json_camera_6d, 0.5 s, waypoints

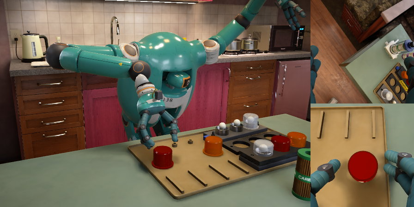R 21 109 849, 30 90 -30, -87 13 -47, 67, tips 0 -43 146, 12 42 147, -12 41 147. L 657 -379 1298, 46 86 -19, -25 -8 -96, 126, tips 0 75 145, 12 -74 147, -12 -74 147. Base. Camera 418, 1 -96 -27
{"right": {"position": [0.021, 0.109, 0.849], "rotation": [0.389, -0.407, -0.826, -0.871, 0.131, -0.474], "gripper": 0.067, "thumb": [0.000, -0.043, 0.146], "index": [0.012, 0.042, 0.147], "middle": [-0.012, 0.041, 0.147]}, "left": {"position": [0.657, -0.379, 1.298], "rotation": [0.849, -0.496, -0.182, -0.253, -0.079, -0.964], "gripper": 0.126, "thumb": [0.000, 0.075, 0.145], "index": [0.012, -0.074, 0.147], "middle": [-0.012, -0.074, 0.147]}, "base": [0.000, 0.000, 0.000]}

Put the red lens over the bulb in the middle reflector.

{"right": {"position": [0.020, 0.129, 0.856], "rotation": [0.390, -0.407, -0.826, -0.870, 0.129, -0.475], "gripper": 0.067, "thumb": [0.000, -0.041, 0.146], "index": [0.012, 0.040, 0.147], "middle": [-0.012, 0.041, 0.147]}, "left": {"position": [0.657, -0.379, 1.298], "rotation": [0.849, -0.496, -0.182, -0.253, -0.079, -0.964], "gripper": 0.126, "thumb": [0.000, 0.075, 0.145], "index": [0.012, -0.074, 0.147], "middle": [-0.012, -0.074, 0.147]}, "base": [0.000, 0.000, 0.000]}
